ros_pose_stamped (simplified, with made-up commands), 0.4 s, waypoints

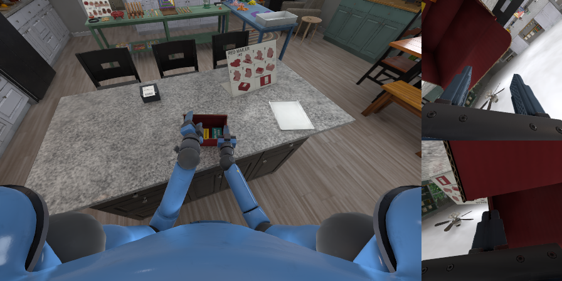R 619 -86 1138, 100 -4 -7, 4 100 2, 2. L 548 74 1284, 98 -1 -18, 16 49 85, 64. Base. Head 0 55. Camera 102 0 1758, 57 0 -82, 0 -100 0
right_pose: {position: {x: 0.6190, y: -0.0861, z: 1.1385}, orientation: {x: 0.020, y: 0.731, z: -0.006, w: 0.682}}
right_gripper: {position: 0.0020}
left_pose: {position: {x: 0.5482, y: 0.0743, z: 1.2843}, orientation: {x: 0.389, y: 0.662, z: 0.319, w: 0.556}}
left_gripper: {position: 0.0641}
base: {forward: 0.0000, left: 0.0000, turn_left: 0.000}
head: {pan: 0.001, tilt: 0.961}

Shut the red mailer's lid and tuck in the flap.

right_pose: {position: {x: 0.6194, y: -0.0861, z: 1.1379}, orientation: {x: 0.021, y: 0.731, z: -0.004, w: 0.682}}
right_gripper: {position: 0.0003}
left_pose: {position: {x: 0.6031, y: 0.0347, z: 1.3278}, orientation: {x: 0.538, y: 0.560, z: 0.433, w: 0.458}}
base: {forward: -0.0001, left: 0.0002, turn_left: 0.000}
